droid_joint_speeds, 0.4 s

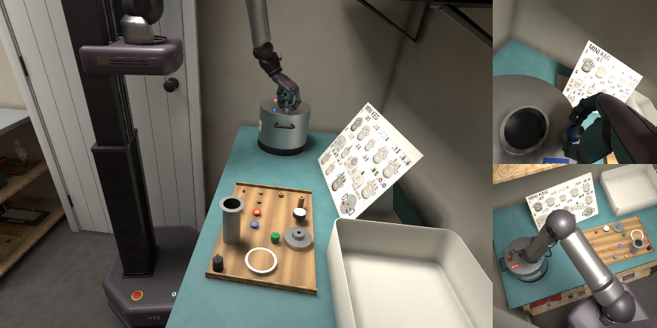R joints -9 61 18 100 -104 43 142, 555 127 995, 1 0 -100, 85 -52 1, 34, tips 15 22 124, 24 71 125, 6 71 125, -10 41 62, -22 39 57. Torso joints 935. Base. Camera 285 -992 1394, 9 85 -51, 100 -8 4

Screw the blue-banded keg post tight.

[0.46, 0.02, 0.21, 0.13, -1.16, -0.31, -0.16, 0.70, 0.003, -0.001, 0.000, 0.000, -0.011, 0.001, 0.000, -0.017, -0.001, 0.001, -0.003, 0.005, 0.000, -0.001, 0.005, -0.001, 0.000, 0.000, 0.000]
